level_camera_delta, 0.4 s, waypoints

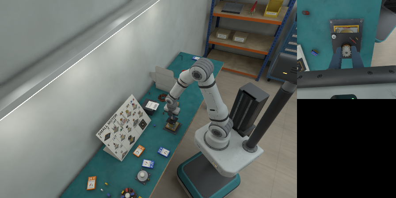R 59 1141 822, 1 100 0, 88 0 -48, 21. Base. Camera 1273, -8 74 67, 99 11 0

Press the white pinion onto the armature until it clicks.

R500497500500501501488 B500500500
